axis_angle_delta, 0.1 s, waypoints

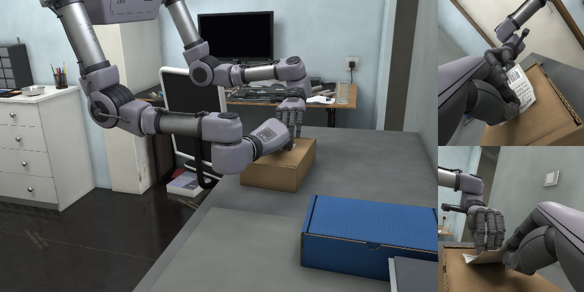R 481 15 947, 3 82 -57, 51 48 71, 0, tips 16 40 124, 21 49 125, 5 45 125, -11 45 121, -28 48 110. L 470 102 923, 8 -50 -86, -3 86 -50, 0, tips 15 -45 123, 21 -53 126, 5 -51 126, -11 -51 122, -29 -52 109. Base. Camera 769 -924 1297, -42 84 -34, 90 43 -5

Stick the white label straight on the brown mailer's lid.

right position: -0.1 -0.1 -0.1; rotation: 0.43 -0.61 0.66 0.5; thumb: 0.2 0.7 -0.2; index: -0.1 -0.7 -0.2; middle: 0.0 0.2 0.1; ring: 0.0 0.0 0.0; little: 0.0 0.0 0.0
left position: -0.4 -0.1 -1.3; rotation: 0.63 0.77 0.07 0.3; thumb: 0.2 -1.7 -0.8; index: -0.1 1.4 -0.6; middle: 0.0 0.6 -0.4; ring: 0.0 0.0 0.0
base: 0.0 0.0 0.0
